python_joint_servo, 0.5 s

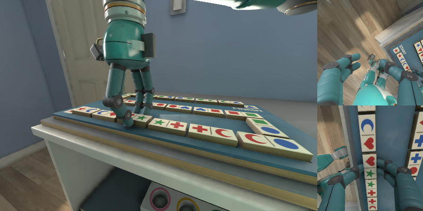R joints 122 29 -73 109 -88 92 -58, 368 76 47, 1 -1 -100, 96 -26 1, 25, tips 0 -21 145, 12 21 146, -12 21 147. L joints 144 118 -82 124 -63 109 -14, 345 391 217, 0 1 -100, 60 -80 -1, 45, tips 0 31 145, 12 -30 147, -12 -30 147. Torso joints 320. Base. Head 6 17. Camera 180 9 126, 95 10 -30, 10 -99 0
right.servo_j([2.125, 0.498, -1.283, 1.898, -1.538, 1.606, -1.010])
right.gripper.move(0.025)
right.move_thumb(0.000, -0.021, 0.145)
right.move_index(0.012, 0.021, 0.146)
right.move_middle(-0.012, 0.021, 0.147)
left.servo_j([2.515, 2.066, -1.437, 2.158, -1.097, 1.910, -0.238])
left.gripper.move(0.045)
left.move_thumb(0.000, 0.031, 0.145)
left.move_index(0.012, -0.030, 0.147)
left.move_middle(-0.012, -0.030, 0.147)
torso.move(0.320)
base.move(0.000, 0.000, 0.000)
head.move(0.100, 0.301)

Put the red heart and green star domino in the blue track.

right.servo_j([2.127, 0.498, -1.281, 1.898, -1.536, 1.608, -1.010])
right.gripper.move(0.034)
right.move_thumb(0.000, -0.027, 0.145)
right.move_index(0.012, 0.026, 0.147)
right.move_middle(-0.012, 0.026, 0.147)
left.move_thumb(0.000, 0.032, 0.145)
left.move_index(0.012, -0.031, 0.147)
head.move(0.098, 0.301)
